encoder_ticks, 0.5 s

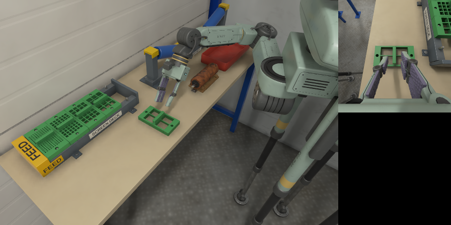R joints 90 92 -75 133 -61 66 -27, 592 4 90, 22 57 -79, 94 -35 0, 32. Torso joints 594. Base. Camera 404 635 682, 18 -68 -71, -96 -26 1
3068,3096,1200,3557,1350,2794,1739,32,594,0,0,2048

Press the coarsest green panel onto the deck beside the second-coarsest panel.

3007,3110,1122,3575,1271,2713,1792,0,591,0,0,2048
